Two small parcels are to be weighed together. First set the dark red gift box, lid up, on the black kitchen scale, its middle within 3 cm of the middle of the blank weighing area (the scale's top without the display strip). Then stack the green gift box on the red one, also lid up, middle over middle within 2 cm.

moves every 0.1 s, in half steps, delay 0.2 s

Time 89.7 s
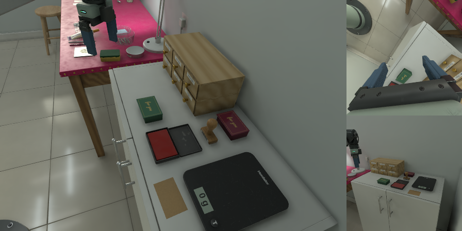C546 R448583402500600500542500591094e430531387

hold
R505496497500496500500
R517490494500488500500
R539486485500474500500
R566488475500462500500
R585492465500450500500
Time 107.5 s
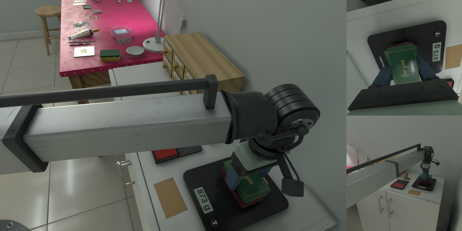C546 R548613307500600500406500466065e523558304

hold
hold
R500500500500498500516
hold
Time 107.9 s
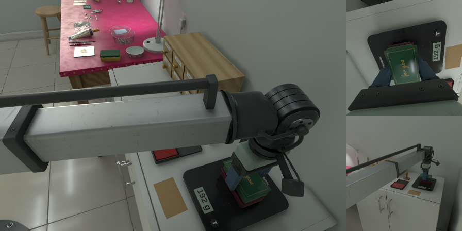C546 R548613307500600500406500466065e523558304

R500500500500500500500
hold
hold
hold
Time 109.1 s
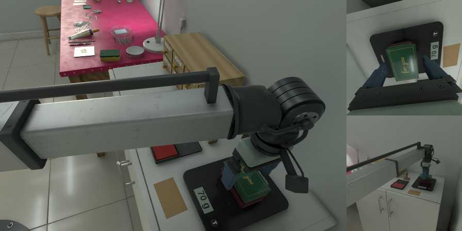C546 R548606307500600500406500465094e523549304

R451416495
R441436493
R446454493
R457468494
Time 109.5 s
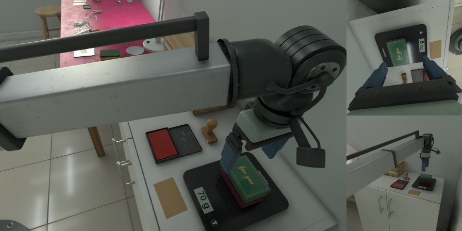C546 R539587306500600500406500465094e513533303

R471478496
R484490499
R493496499
hold
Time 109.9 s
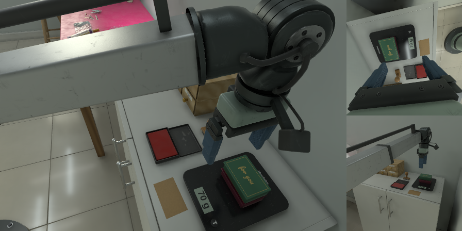C546 R531581305500600500406500465094e506529302

R500500500
hold
hold
hold
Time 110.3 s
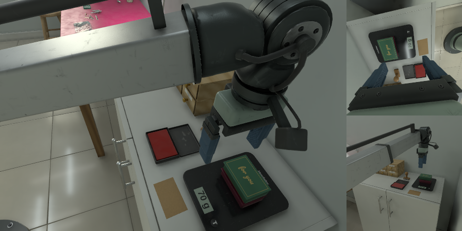C546 R530581305500600500406500465094e506529302

hold
hold
hold
hold
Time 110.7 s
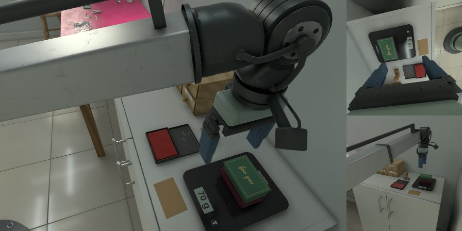C546 R530581305500600500406500465094e506529302

hold
hold
hold
hold
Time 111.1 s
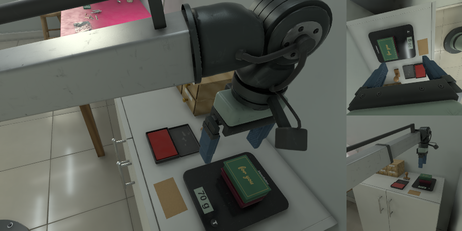C546 R530581305500600500406500465094e506529302

done
